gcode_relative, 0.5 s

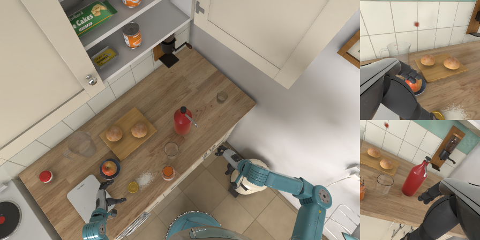R 422 -44 1168, -3 22 -98, 90 43 6, 84, tips 15 -3 125, 21 95 127, 4 98 125. L 286 435 1101, 40 -50 -77, -73 -68 6, 89, tips 15 4 125, 21 -99 126, 4 -100 125. Camera 181 155 2279, 37 0 -93, 3 -100 1

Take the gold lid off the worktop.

T1 G91 G1 X3.6 Y8.8 Z-62.6 A-11.0 B-1.8 C3.8 S84.4
T1 M100 (thumb) 0.0 0.3 -0.6
T1 M100 (index) -0.5 -0.1 -0.5
T1 M100 (middle) 0.1 -1.2 0.0
T2 G91 G1 X-0.9 Y-12.3 Z-88.0 A10.4 B-1.2 C0.2 S88.9
T2 M100 (middle) 0.0 1.6 0.0
